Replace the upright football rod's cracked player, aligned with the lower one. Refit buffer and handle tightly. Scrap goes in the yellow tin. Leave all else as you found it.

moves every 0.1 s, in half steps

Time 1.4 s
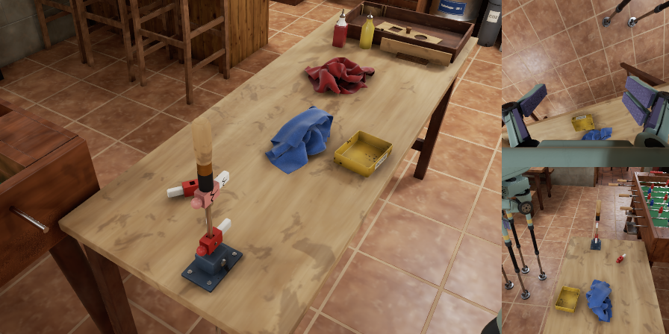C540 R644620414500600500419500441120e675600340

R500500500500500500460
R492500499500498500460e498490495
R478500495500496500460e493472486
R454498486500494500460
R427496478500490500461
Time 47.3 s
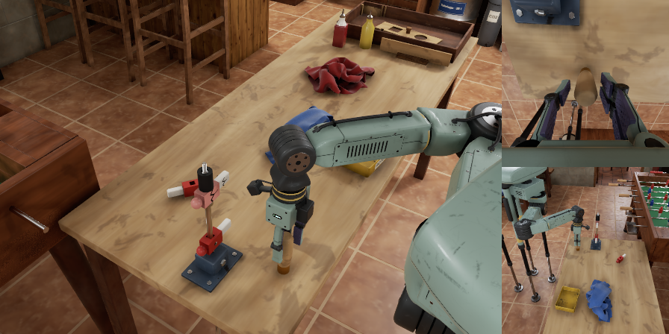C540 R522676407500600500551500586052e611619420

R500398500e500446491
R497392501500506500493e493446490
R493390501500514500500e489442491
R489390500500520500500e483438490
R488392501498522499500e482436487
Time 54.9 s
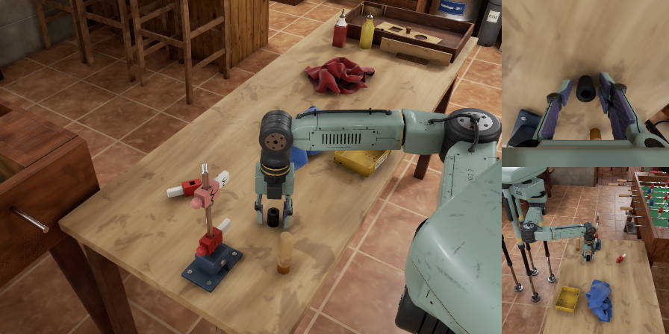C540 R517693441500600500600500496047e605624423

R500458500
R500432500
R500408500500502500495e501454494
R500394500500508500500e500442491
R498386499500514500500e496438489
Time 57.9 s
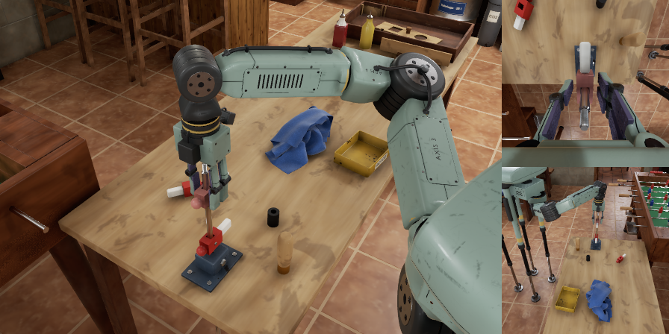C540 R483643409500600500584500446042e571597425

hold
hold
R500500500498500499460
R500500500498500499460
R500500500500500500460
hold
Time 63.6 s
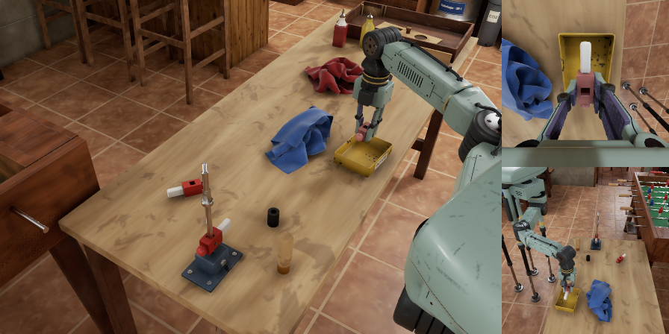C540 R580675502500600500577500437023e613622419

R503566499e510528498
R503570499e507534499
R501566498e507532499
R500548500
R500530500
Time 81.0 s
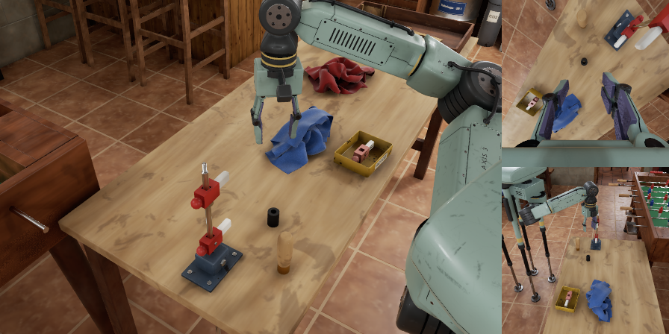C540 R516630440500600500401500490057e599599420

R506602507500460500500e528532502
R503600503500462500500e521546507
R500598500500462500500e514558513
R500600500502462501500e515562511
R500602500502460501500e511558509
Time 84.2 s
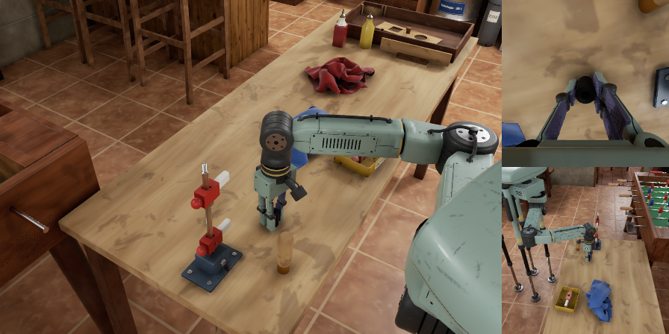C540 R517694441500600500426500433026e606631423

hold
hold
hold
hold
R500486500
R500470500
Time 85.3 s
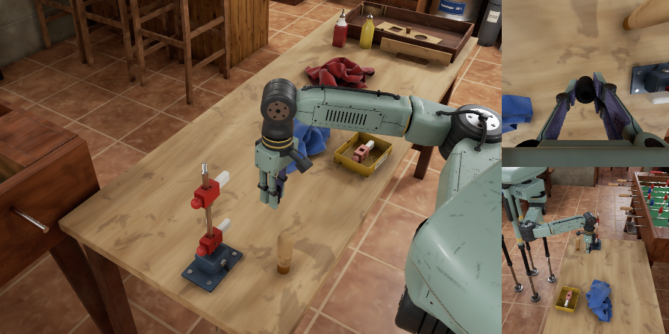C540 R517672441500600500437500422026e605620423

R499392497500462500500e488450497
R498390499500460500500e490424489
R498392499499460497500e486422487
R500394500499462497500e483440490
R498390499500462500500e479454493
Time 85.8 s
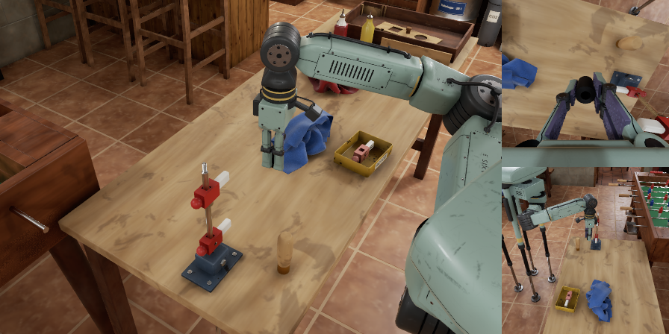C540 R517644440500600500468500405026e602604421

R495392496500462500500e474458495
R488396488500462500500e467458496
R470406473500462500500e454460499
R452424456500462500500e442464502
R434448442501460498500e434472505
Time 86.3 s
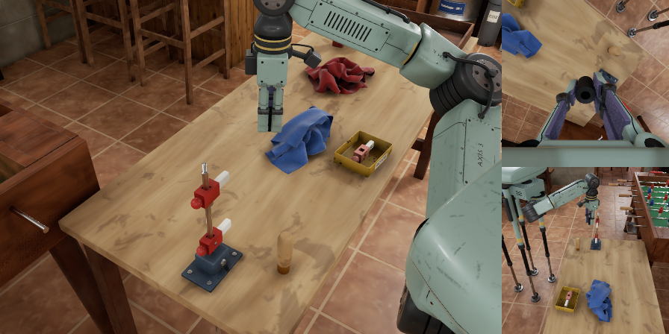C540 R511619435499600500501500400026e593594420

R427474434501462498500e431480506
R421488427500462500500e429488507
R420494424499462502500e427492506
R423496428499464502500e426494504
R429500435500466500500e429494501
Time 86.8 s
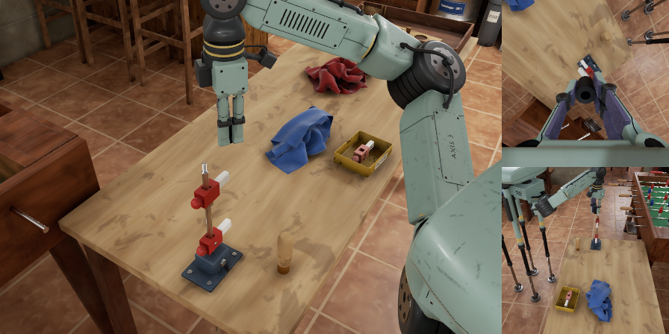C540 R491615417500600500535500406026e574590421

R447510452500476500500e447500500
R465520466499484502500e468508503
R483524484
R494518495
R498512499
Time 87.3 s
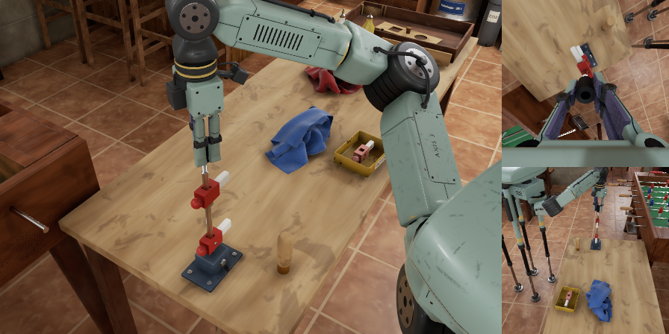C540 R483619409500600500547500412026e566591422

R500506500
hold
hold
hold
R500510500
R502520501
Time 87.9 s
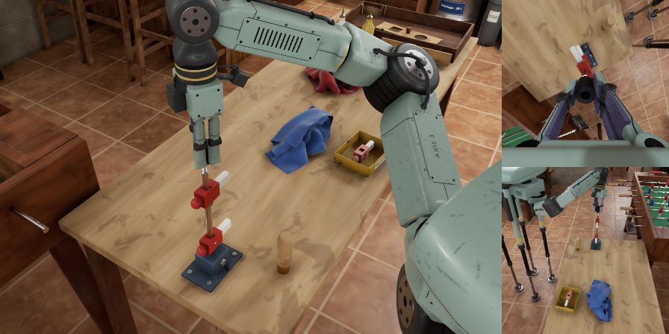C540 R483620409500600500547500412026e566592422

R502528501
R500526500
R500520500
R500512500
R500506500
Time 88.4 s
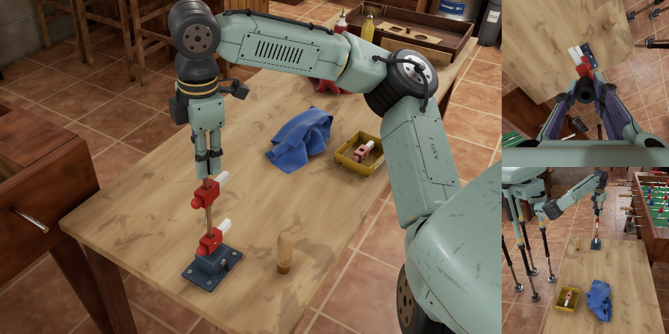C540 R483626409500600500547500411026e567595424

R500504500
R500504500
R500504500
R500504500
hold
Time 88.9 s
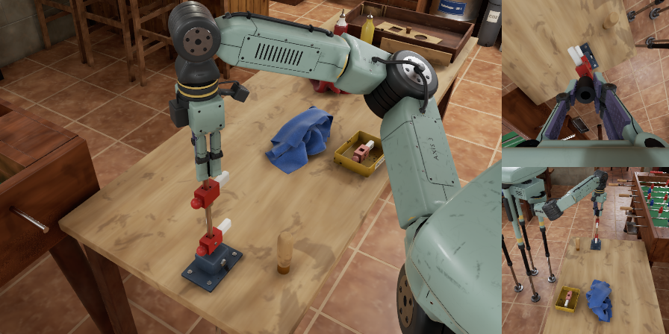C540 R483627409500600500546500411026e567596424

hold
hold
R500512500e503498499
R500526500
R500536500
R500536500
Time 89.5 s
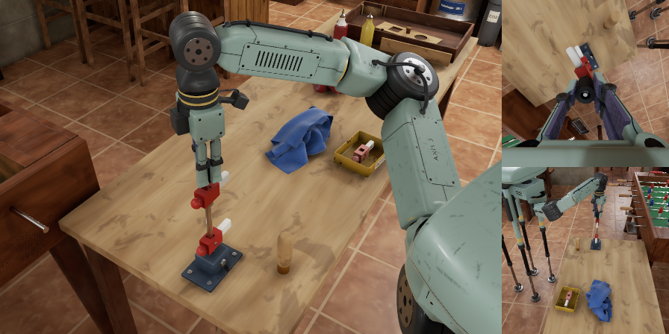C540 R483631409500600500547500412026e568597425

R500530500
R500520500
R500508500
hold
hold
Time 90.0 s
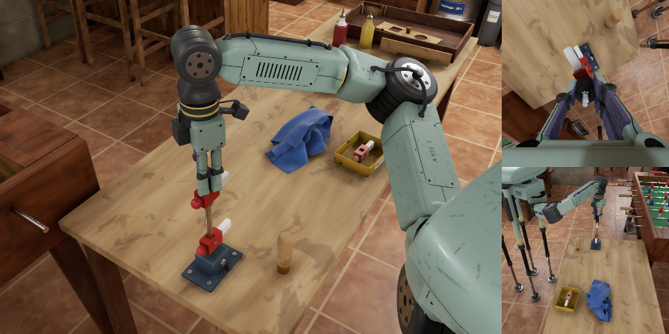C540 R483636409500600500547500411026e568600425

R500502500500500500520
hold
hold
hold
hold
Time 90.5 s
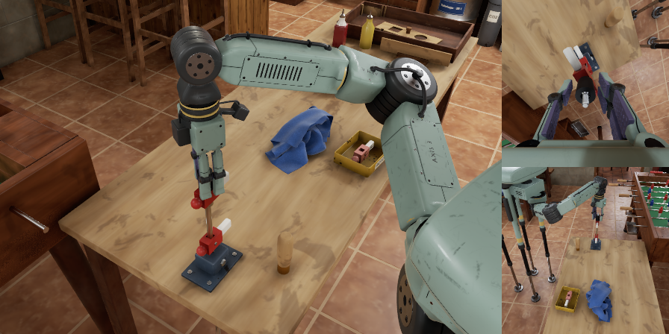C540 R483636409500600500547500411046e568600426

hold
R500494500
R500482500
R500458500e495476491
R500434500e491462485
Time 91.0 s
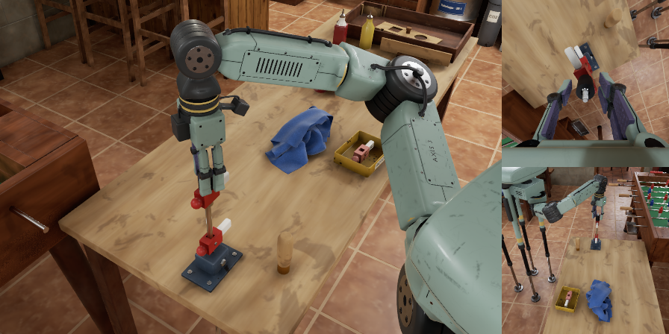C540 R483632409500600500547500411046e568598425

R504420500500498500510e492458483
R512426499e496466485
R529444500500488500500
R550472496501474498500
R567494497501466498500
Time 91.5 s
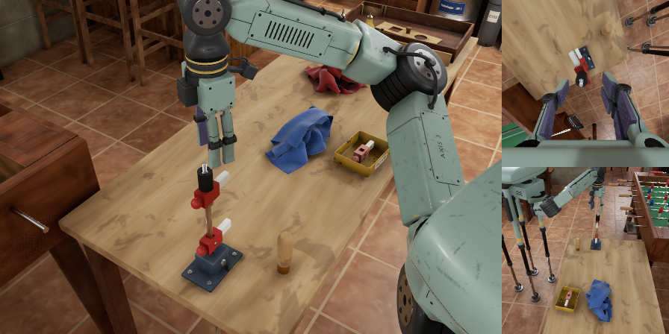C540 R489616409500600500554500416056e570592422

R572504495500462500500e568508500
R574508496500460500500e578500492
R572510495500460500500e579494485
R568518496498460499500e574504487
R563530496499462497500e573506485
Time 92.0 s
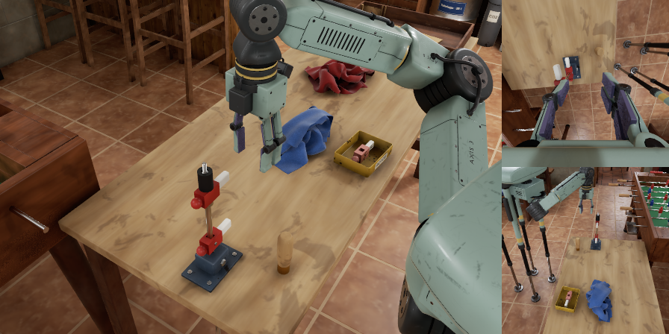C540 R507619408499600501580501440056e589593421

R556542497499462497500e565516488
R547552497499462497500e560516488
R534562498498460499500e550522492
R522566499500462500500e536530499
R516572498500460500500e530524496
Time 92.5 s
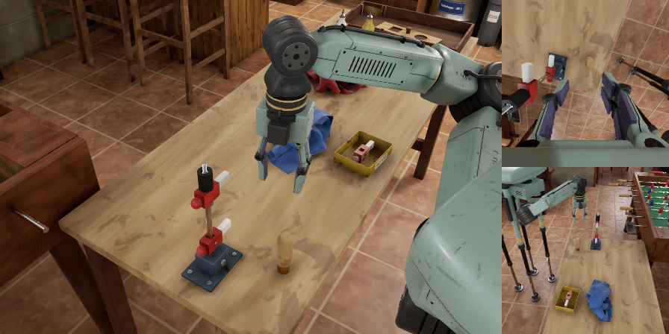C540 R518633407500600500596500471056e604599418

R512570499500462500500e522526499
R509572500500462500500e517540506
R506574501500460500500e511546509
R506570501500462500500e516522498
R509568500500462500500e517518497
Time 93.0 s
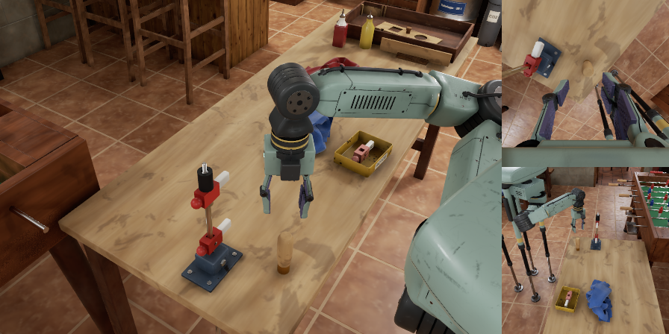C540 R520651407500600500600500505056e608607419

R507556499500468500500e513526501
R504542500500478500500e507524503
R503524499500488500500e504516502
hold
R500502500
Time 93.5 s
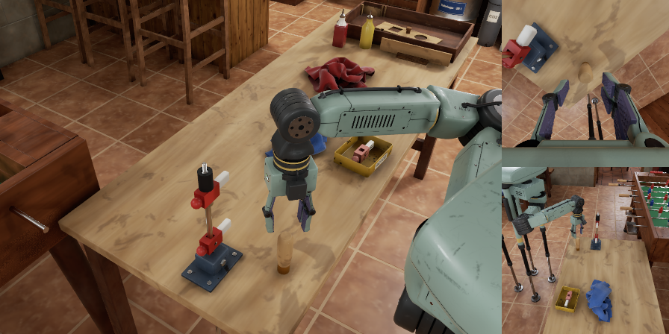C540 R522661407500600500597500523056e610612419

R499500502500500500500
hold
hold
R500510500
R500524500500500500492
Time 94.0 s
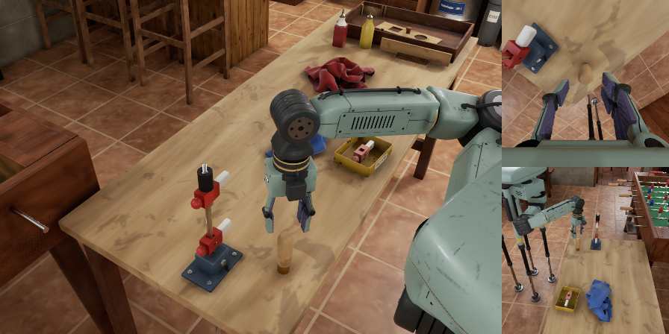C540 R521662407500600500597500523056e610612419

R500544500
R500558500
R500566500e503526503
R500566500
R500564500
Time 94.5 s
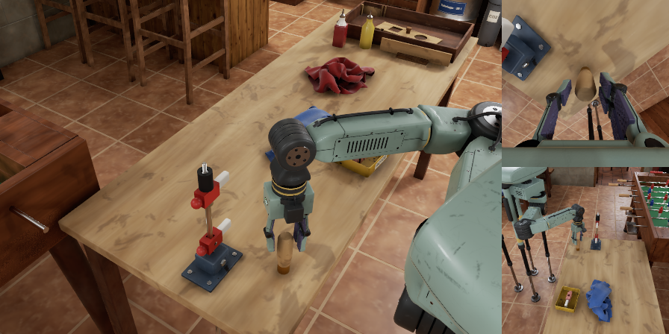C540 R521677407500600500597500523048e611619420

R500560500
R500544500
R500528500
R500512500
hold
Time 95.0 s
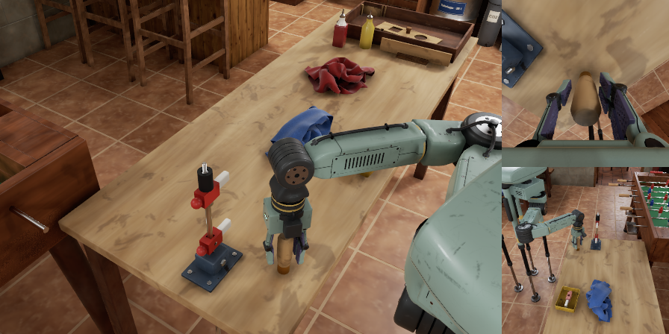C540 R521686407500600500597500523048e611624421

hold
R500500500500500500460
R500500500500500500460
R500500500500500500460
R500500500500500500460
R500500500500500500464
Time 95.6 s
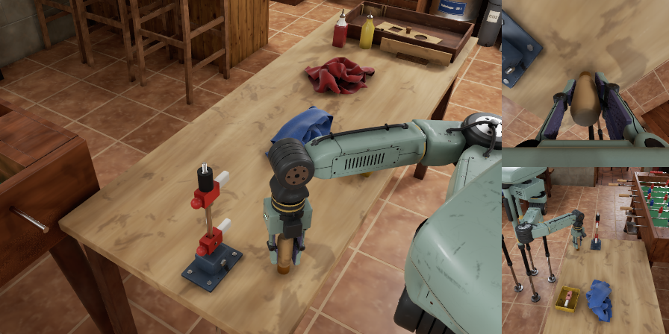C540 R521686407500600500597500523032e611624421

hold
hold
hold
hold
hold
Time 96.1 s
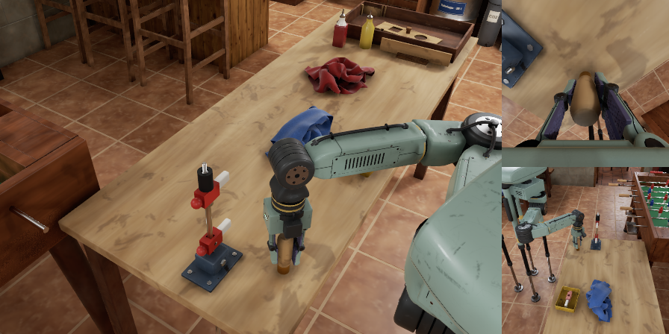C540 R521686407500600500597500523031e611624421

R500488500
R500472500
R500446500500494500500e499470497
R497424501500488500500e497456497
R496408500500478500500
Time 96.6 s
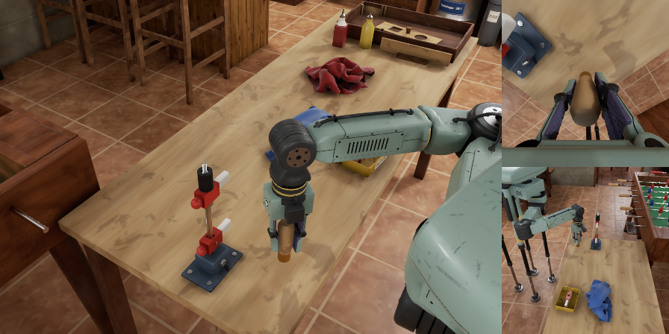C540 R521676407500600500596500527031e611619420

R496404500500468500500
R496402500500462500500e485466500
R495404502500460500500e488444492
R494404499499460497500e491428487
R494402499500460500500e485440489
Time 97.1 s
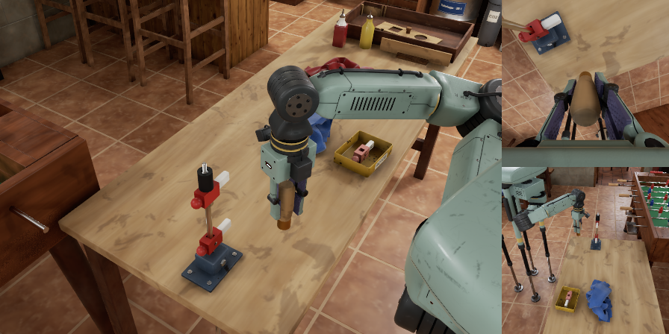C540 R520651407500600500583500556031e608606419

R494404499500462500500e479464497
R495402502500462500500e475474502
R493404501498462499500e471472502
R491402500498460499500e466470502
R482404501501460498500e454468505
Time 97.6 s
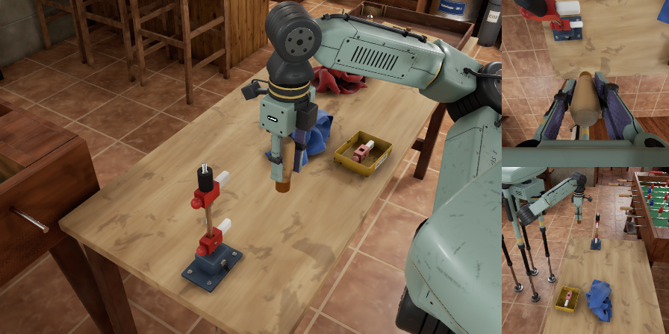C540 R518623407500600500556501583031e602598418

R471410502501462498500e442466507
R448424503500462500500e423466509
R430444504500462500500e416468506
R412464504502460501500e408472504
R407480506502462501500e409480503
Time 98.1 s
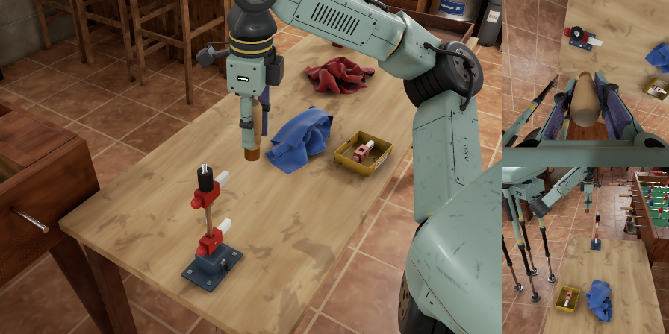C540 R502608408500600500524500597031e583590420

R405490505502464501500e410486501
R412498506502466501500e418492498
R428510503501472503500e436502500
R448522503501482503500e459510503
R474524504
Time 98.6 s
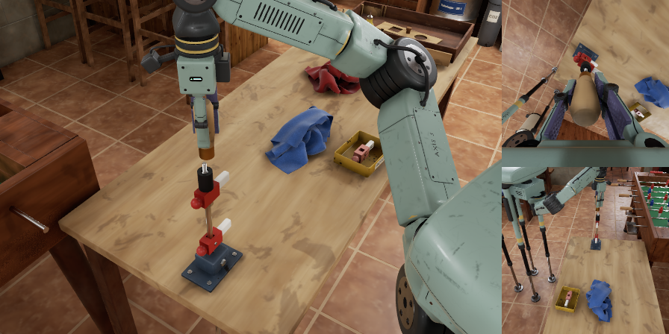C540 R484609409500600500501500600031e564588420

R488520501
R498512499
R500506500
hold
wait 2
R500502500
